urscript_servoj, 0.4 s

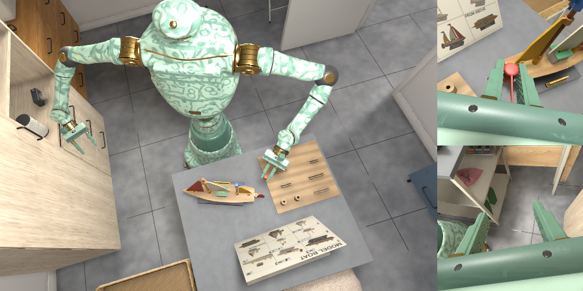R joints -20 84 -20 73 -27 57 -131, 354 -534 192, 55 56 -62, 71 -70 0, 62. L joints -16 83 -26 114 -53 -10 -56, 404 366 216, 77 -37 -52, -43 -90 0, 18. Torso joints 480. Base. Camera 735 281 1414, -36 -12 -93, -14 99 -7
servoj([-0.3408, 1.4575, -0.3454, 1.2800, -0.4685, 0.9906, -2.2814]) # right
rq_move(111) # right
servoj([-0.2741, 1.4413, -0.4563, 1.9956, -0.9279, -0.1697, -0.9787]) # left
rq_move(214) # left
set_torso([0.480])
set_base([0.000, 0.000, 0.0000])

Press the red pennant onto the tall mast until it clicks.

servoj([0.1095, 1.4378, -0.6568, 2.0262, -1.0992, 0.1912, -1.0440]) # left
rq_move(255) # left
set_base([0.000, 0.000, 0.0001])
